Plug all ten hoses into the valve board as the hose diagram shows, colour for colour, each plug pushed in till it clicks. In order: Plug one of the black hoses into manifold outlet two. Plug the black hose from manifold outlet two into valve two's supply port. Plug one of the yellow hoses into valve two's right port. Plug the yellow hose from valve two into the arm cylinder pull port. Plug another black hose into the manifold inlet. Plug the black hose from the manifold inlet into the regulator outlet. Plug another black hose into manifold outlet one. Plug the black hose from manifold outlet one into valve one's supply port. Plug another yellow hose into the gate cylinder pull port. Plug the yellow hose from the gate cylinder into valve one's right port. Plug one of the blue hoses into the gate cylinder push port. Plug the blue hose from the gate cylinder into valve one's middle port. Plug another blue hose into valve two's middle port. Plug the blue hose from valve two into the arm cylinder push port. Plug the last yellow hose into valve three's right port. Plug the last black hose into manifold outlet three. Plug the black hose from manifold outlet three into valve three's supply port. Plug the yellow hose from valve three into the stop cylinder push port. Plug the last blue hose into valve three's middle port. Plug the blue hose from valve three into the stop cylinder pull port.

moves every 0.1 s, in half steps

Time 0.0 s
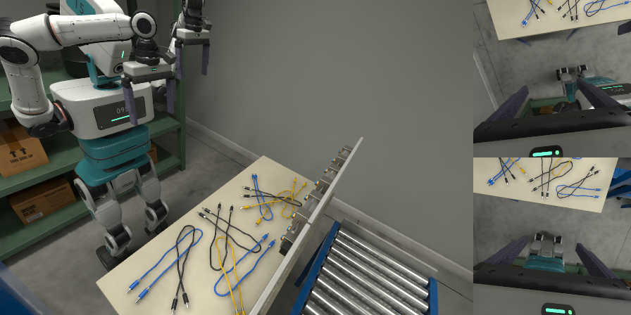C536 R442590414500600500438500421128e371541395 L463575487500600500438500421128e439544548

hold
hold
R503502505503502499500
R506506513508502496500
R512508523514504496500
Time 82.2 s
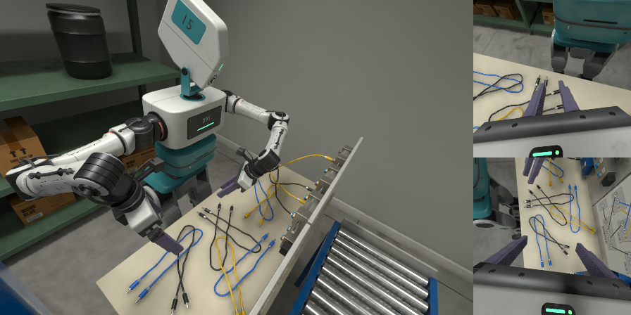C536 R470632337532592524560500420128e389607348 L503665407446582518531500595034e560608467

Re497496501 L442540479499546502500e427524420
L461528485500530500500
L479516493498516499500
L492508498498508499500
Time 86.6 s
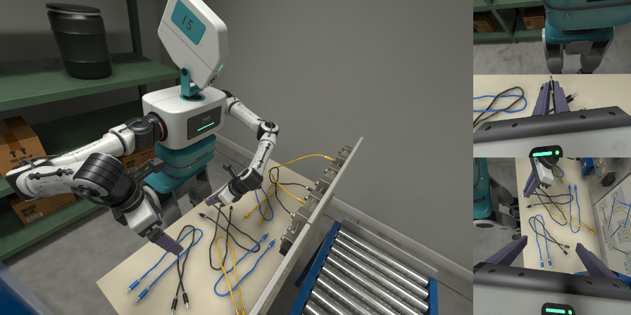C536 R470632337533591524560500420128e389607348 L494675403448581527547501588012e550615456

L509462497499456496500
L511454497499446496500
L513448498499440497500e556462566
L516446497499436496500e548448568
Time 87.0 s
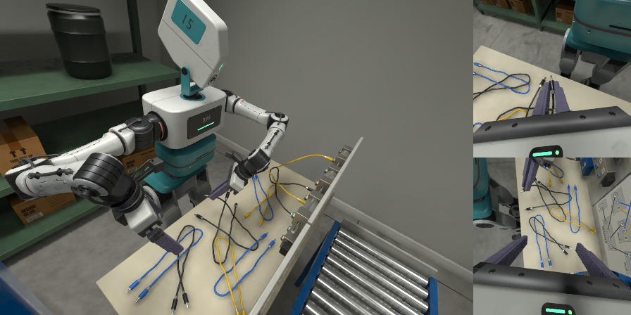C536 R471632337533591524560500420128e389606348 L497665403445583503506501600012e561608469

L516446497501436496500e537446562
L515446499503438497500
L516446497503438497500
L516448497504436495500
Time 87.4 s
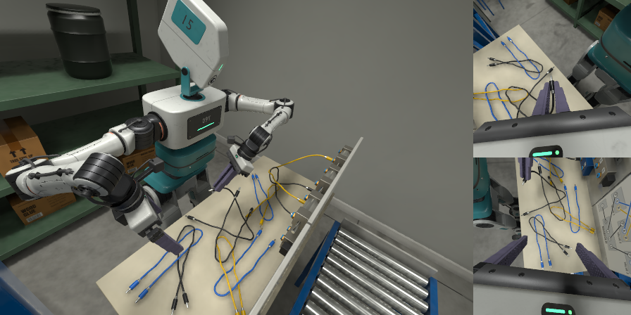C536 R470632337533591524560500420128e389607348 L500653402452585478459500591012e568596482

L518448497504436495500e499422542
L518446497504436495500e488414536
L518446497505436497500e480416529
L521448498505438497500
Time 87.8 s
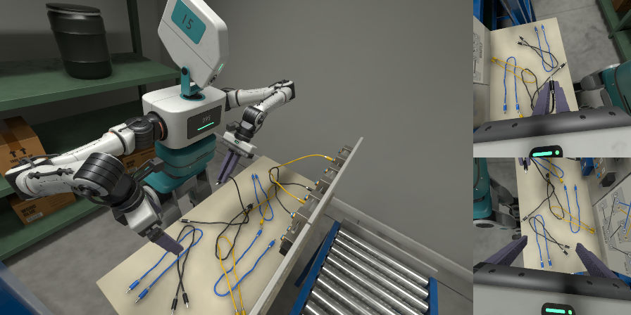C536 R470632337533591524560500420128e389606348 L504641401470587461421500561012e566578490

L523448499505438497500
L525450500507436498500
L529452501507436498500e451424514
L531452502507436498500
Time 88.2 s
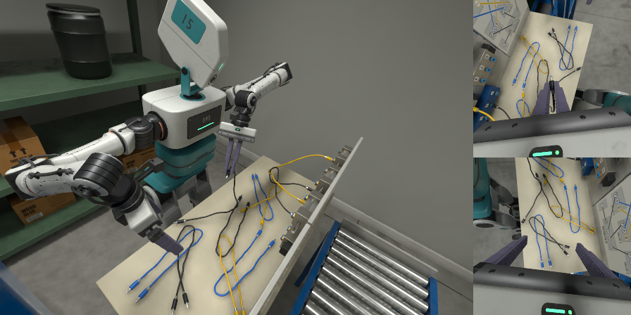C536 R470632337532592524560500420128e389606348 L511630402492589456401500517012e557562494

L530450503506436500500
L530450503506436500500
L530452503506436500500e442450498
L530452503506436500500e440456496
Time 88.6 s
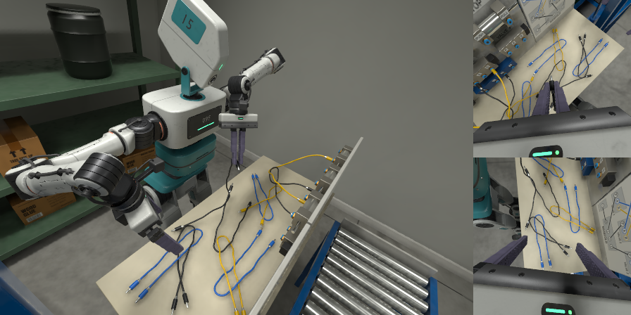C536 R470632337532592524560500420128e389606348 L517619402513591461405500468012e545549494

L530452503506436502500e444464491
L530452503505436504500e447470487
L530452505503438503500
L529452507504438501500
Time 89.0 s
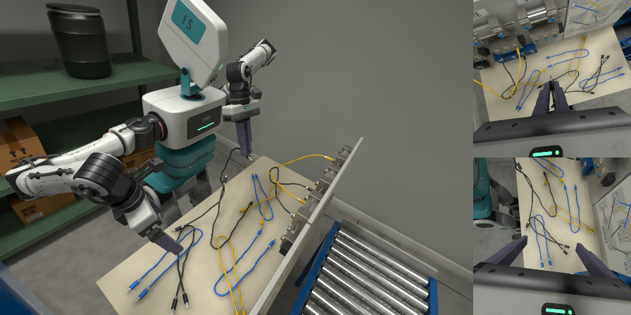C536 R470632337532592524560500420128e389607348 L524608403527593474431499427012e534543492

L527454507503442503500
L516472503503464503500
L504492501502488501500
L502500501
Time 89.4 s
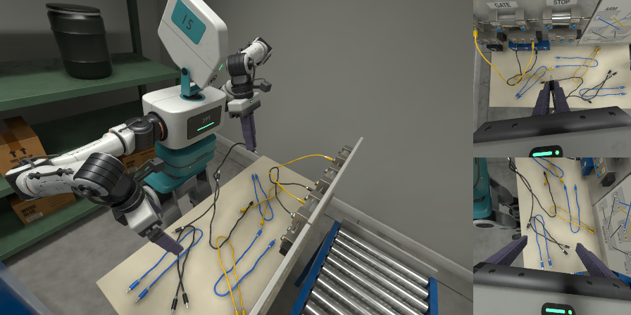C536 R470632337532592524560500420128e389607348 L527603404530594482449500414012e528541488

hold
hold
hold
hold
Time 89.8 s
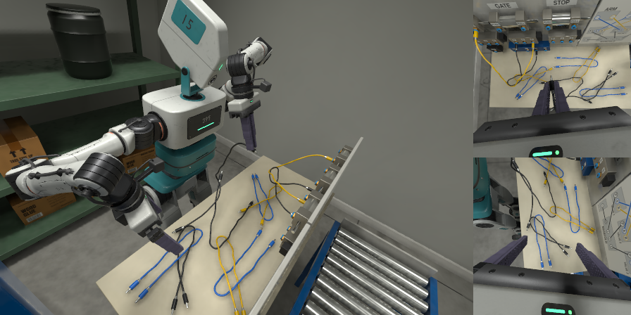C536 R470632337532592524560500420128e389607348 L527603404530594482449500414012e528541488

L500502500
hold
L501500498
hold
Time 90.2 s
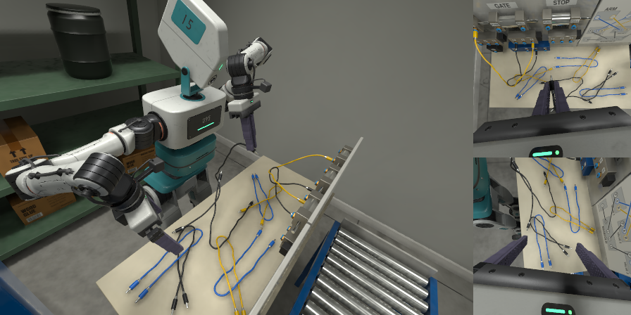C536 R470632337532592524560500420128e389607348 L527603404530594482449500414012e529541488

hold
L511478504501472503500
L523458507501446504500e482504471
L527452507503438505500e480506464
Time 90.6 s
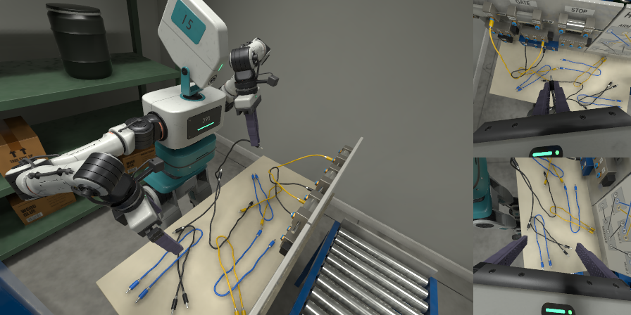C536 R470632337532592524560500420128e389607348 L530598405531594491473500404012e527542485

L530458510503442505500e479506468
L538476519501456504500e495504490
L550498528499476502500
L564528542499502502500
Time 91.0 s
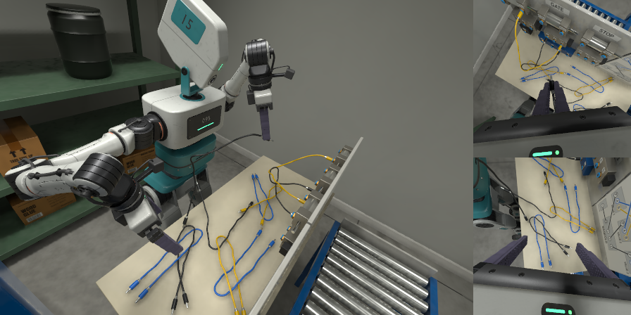C536 R470632337533591524560500420128e389606348 L540594410530595500500500400012e526543482

L576554552500524500500
L581568555500532500500e576512585
L578572557500534500500e572522584
L577574556500536500500e571534581
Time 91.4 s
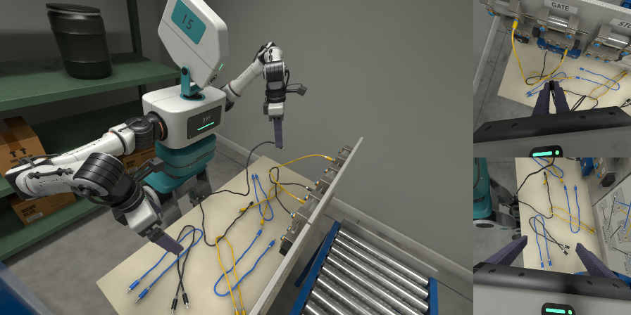C536 R470632337533591524560500420128e389606348 L557610422529595492475499403012e542546500

L577576554502536501500e565542578
L575580553502534501500
L571580552500532500500
L570582550500530500500
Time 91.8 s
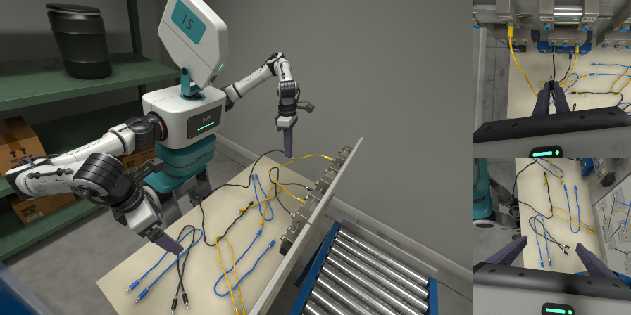C536 R470632337533591524560500420128e389606348 L574627434526595485451499413012e556557517

L568584545500528500500e538556558
L560592530501522498500e530550537
L548600513501516498500e527548513
L539608496e535560495
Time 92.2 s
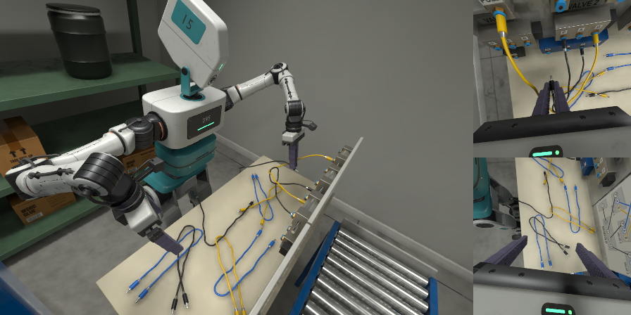C536 R470632337532592524560500420128e389606348 L586649439523595481438500421012e564569526

L533612481500502500500
L536608474
L540600467e528562459
L549578459e523558455
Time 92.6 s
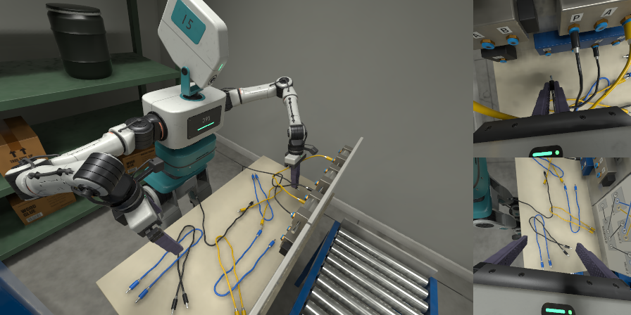C536 R470632337532592524560500420128e389606348 L594672433523596482438500422012e571582518

L554554456
L541528465
L524512478
L509504490
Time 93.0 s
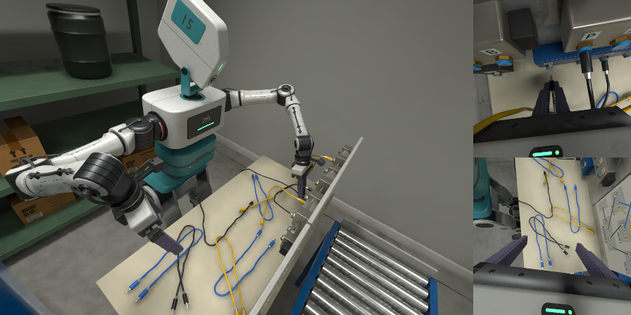C536 R470632337533592524560500420128e389606348 L602678427523595481438500422012e573589510

hold
hold
hold
hold
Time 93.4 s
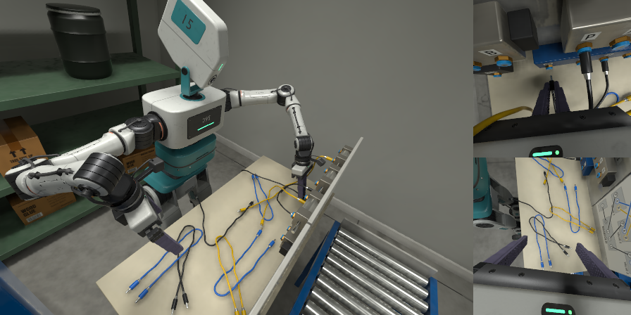C536 R470632337533592524560500420128e389606348 L602678427524595481438500422012e573589510

hold
hold
hold
hold
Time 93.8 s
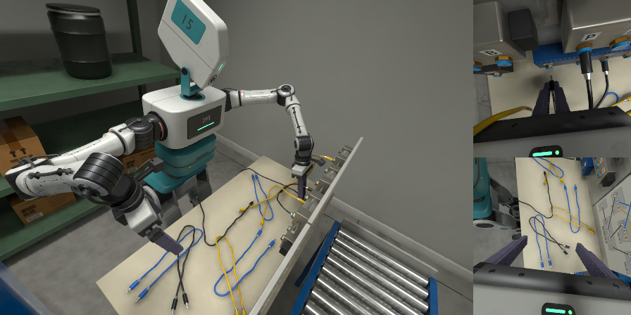C536 R470632337533592524560500420128e389606348 L602678427524595481438500422012e573589510

hold
hold
hold
hold
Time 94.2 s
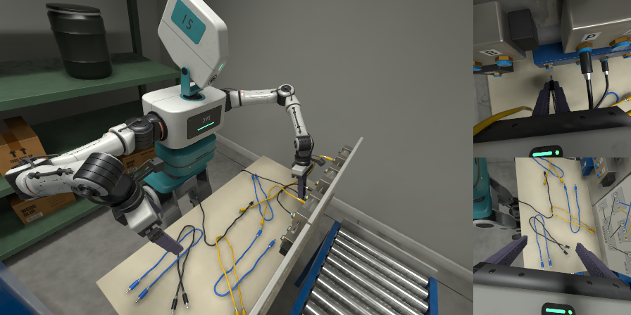C536 R470632337533592524560500420128e389606348 L602678427524595481438500421012e573589510

hold
hold
hold
hold
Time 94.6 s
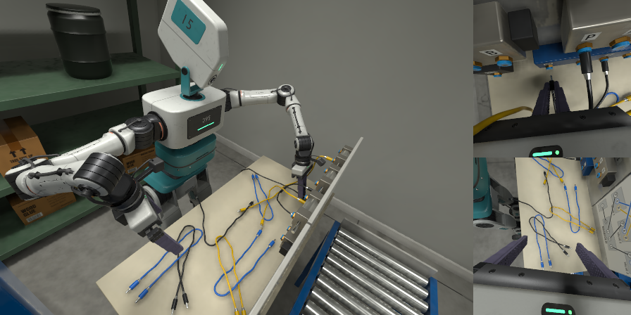C536 R470632337533592524560500420128e389606348 L602678427524595481438500421012e573589510

hold
hold
hold
hold
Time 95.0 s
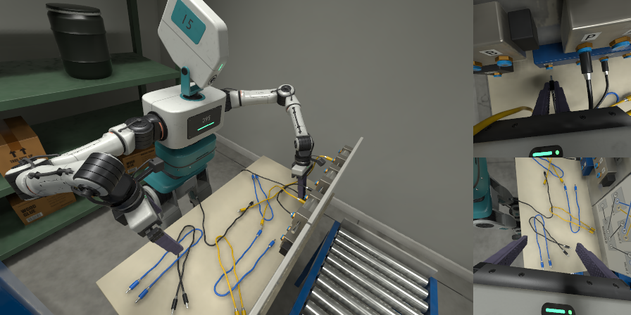C536 R470632337533592524560500420128e389606348 L602678427524595481438500421012e573589510

hold
hold
hold
hold
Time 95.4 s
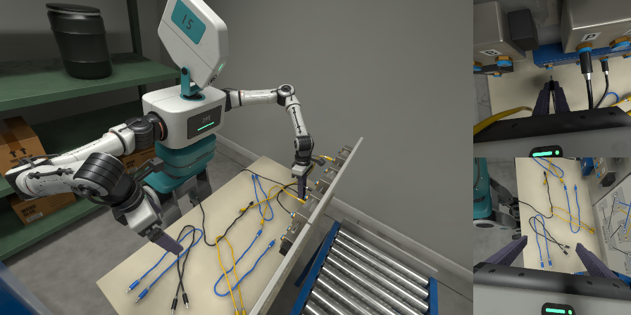C536 R470632337533592524560500420128e389606348 L602678427524595481438500421012e573589510

hold
hold
hold
hold
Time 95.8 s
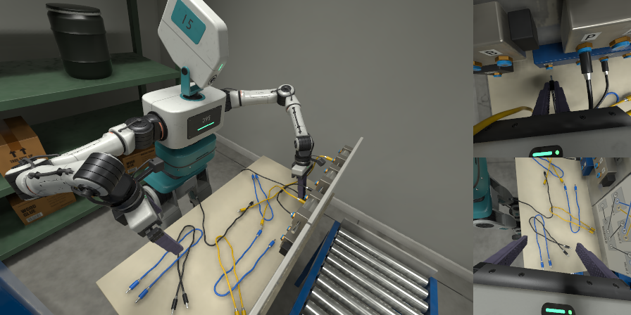C536 R470632337533592524560500420128e389606348 L602678427524595481438500421012e573589510

hold
hold
hold
hold
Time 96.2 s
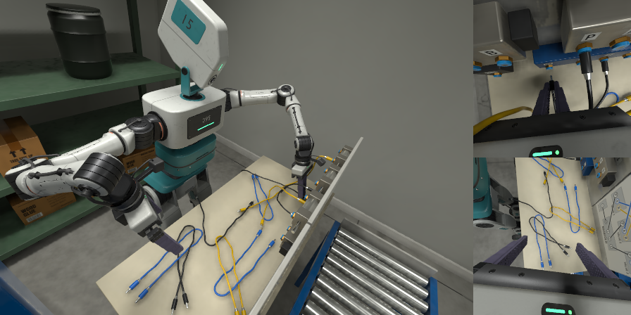C536 R470632337533592524560500420128e389606348 L602678427524595481438500421012e573589510

hold
hold
hold
hold
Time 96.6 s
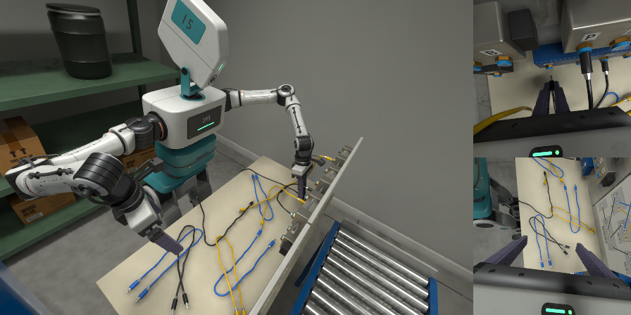C536 R470632337533592524560500420128e389606348 L602678427524595481438500421012e573589510

hold
hold
hold
hold
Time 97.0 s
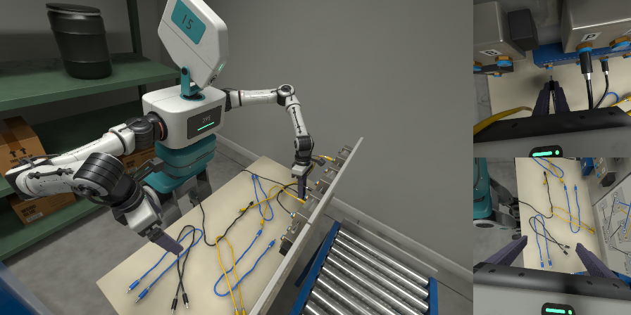C536 R470632337533592524560500420128e389606348 L602678427524595481438500421012e573589510

hold
hold
hold
hold
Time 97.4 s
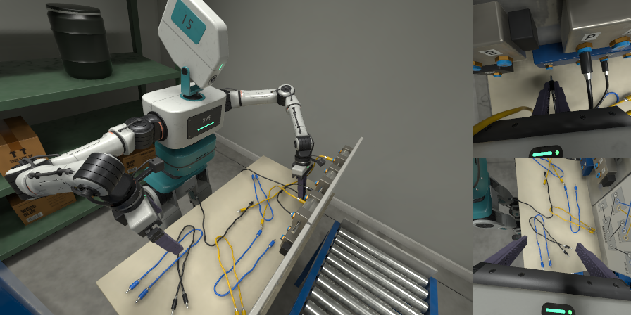C536 R470632337533592524560500420128e389606348 L602678427524595481438500421012e573589510

hold
hold
hold
hold
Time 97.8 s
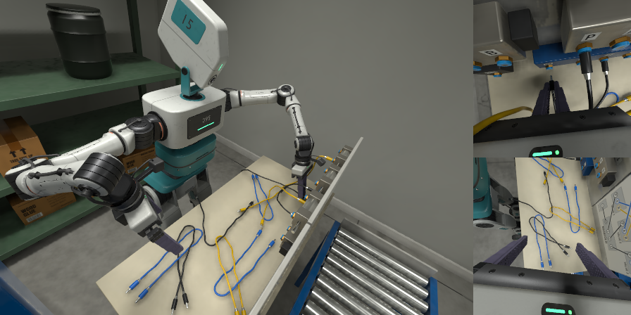C536 R470632337533592524560500420128e389606348 L602678427524595481438500421012e573589510

hold
hold
hold
L497492503
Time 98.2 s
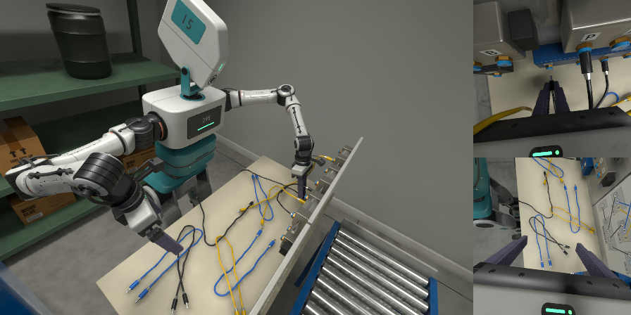C536 R470632337533592524560500420128e389606348 L602678427524595481438500422012e573589510

L493480508498498499500
L482458517499492497500
L469436524499488497500
L463416530497484495500e483452539
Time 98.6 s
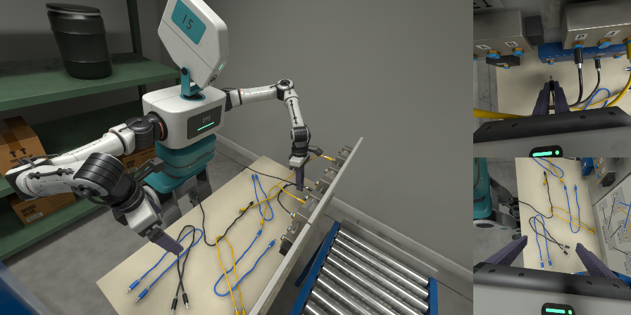C536 R470632337532592524560500420128e389606348 L597667431527594481444499417012e572584515

L459408535497484495500e478448541
L464406539499484497500e476452541
L472404541499482497500
L480402542499482496500
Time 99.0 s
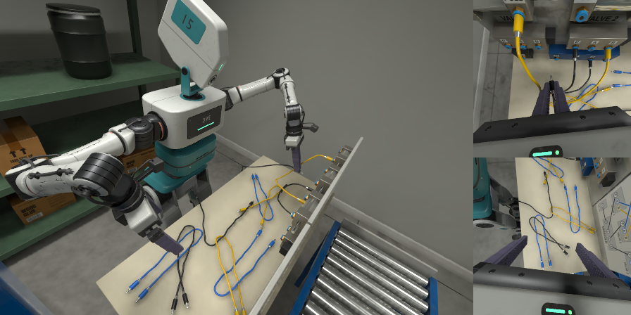C536 R470632337533591524560500420128e389606348 L590645440533593482455499411012e567574525

L489400543499482496500
L492398544499482496500e471464533
L493398542499482496500e469462530
L491398541500482494500e471466524
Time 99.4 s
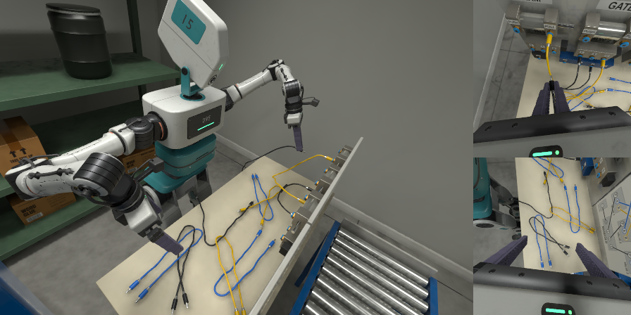C536 R470632337533591524560500420128e389606348 L588623449539591486467499406012e561567533

L493396542500482494500e471468520
L497396541500482494500e470468516
L502396539499482496500e472468508
L512396533499482496500e473468500
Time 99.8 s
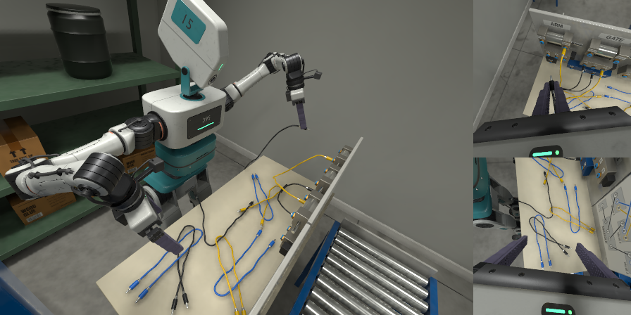C536 R470632337533591524560500420128e389606348 L588600458544589490480499402012e555560537

L519398531500482494500
L524398529501482492500
L524396529501482492500
L524396529500482494500e471464474
